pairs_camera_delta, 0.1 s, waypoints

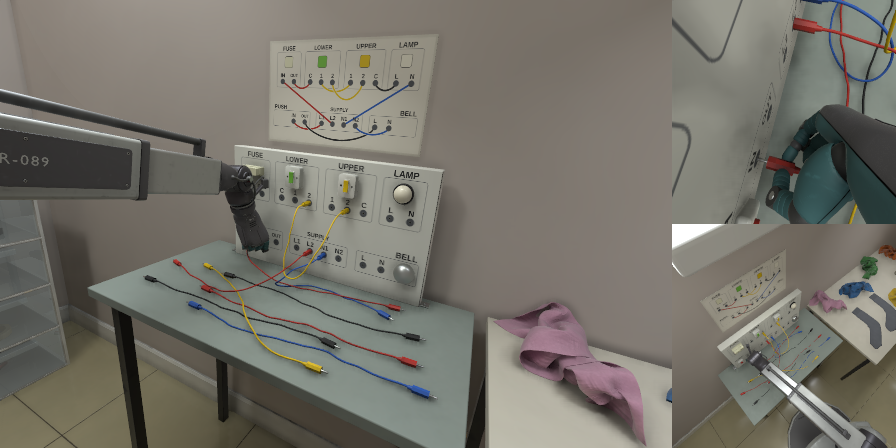R -244 58 929, -32 46 83, 58 79 -21, 0, tips 18 36 105, 19 59 104, 7 33 73, -8 30 67, -17 31 59. Base. Camera 1191, 8 -95 -29

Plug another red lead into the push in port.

position x=+2 y=-2 z=+1 rotation rx=+0.1 ry=-0.1 rz=-0.3 grip=+1 thumb thumb_x=+1 thumb_y=+8 thumb_z=-5 index index_x=+2 index_y=-8 index_z=-5 middle middle_x=+0 middle_y=+0 middle_z=+0 ring ring_x=+0 ring_y=+0 ring_z=-1 little little_x=+1 little_y=+0 little_z=+0 | base forward=+0 left=+0 turn_left=+0.0
